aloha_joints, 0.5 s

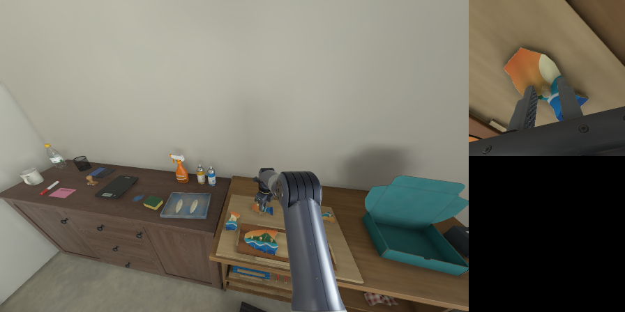R joints -12 61 56 0 63 -47, 639 127 39, 0 0 -100, 86 -51 0, 29. Torso joints 534. Base. Camera 30 171 732, 84 16 -52, 19 -98 0
[-0.215, 1.065, 0.975, -0.001, 1.097, -0.823, 0.26, 0.534, 0.000, 0.000, 0.000]

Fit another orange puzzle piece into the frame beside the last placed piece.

[-0.215, 1.065, 0.973, -0.002, 1.099, -0.823, 0.00, 0.534, 0.000, 0.000, 0.000]
